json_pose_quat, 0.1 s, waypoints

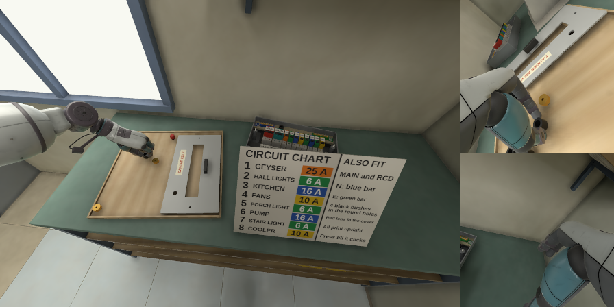R 470 -547 409, 0 0 -100, 87 -49 0, 119, tips 21 -14 152, 30 130 154, 6 130 155. L 640 389 35, 21 2 -98, -7 100 0, 6, tips 21 -38 153, 24 -75 154, 9 -54 90. Base. Head 3 52. Camera 197 4 623, 62 3 -79, 5 -100 0
{"right": {"position": [0.470, -0.547, 0.409], "rotation": [0.000, -0.864, -0.503, 0.000], "gripper": 0.119, "thumb": [0.021, -0.014, 0.152], "index": [0.030, 0.130, 0.154], "middle": [0.006, 0.130, 0.155]}, "left": {"position": [0.640, 0.389, 0.035], "rotation": [0.105, -0.033, 0.994, 0.004], "gripper": 0.006, "thumb": [0.021, -0.038, 0.153], "index": [0.024, -0.075, 0.154], "middle": [0.009, -0.054, 0.090]}, "base": [0.000, 0.000, 0.000], "head": [0.051, 0.903]}

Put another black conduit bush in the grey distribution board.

{"right": {"position": [0.470, -0.546, 0.410], "rotation": [-0.001, -0.864, -0.503, 0.000]}, "left": {"position": [0.641, 0.384, 0.050], "gripper": 0.000, "thumb": [0.023, -0.054, 0.148], "index": [0.026, -0.060, 0.149], "middle": [0.009, -0.053, 0.084]}, "head": [0.041, 0.903]}
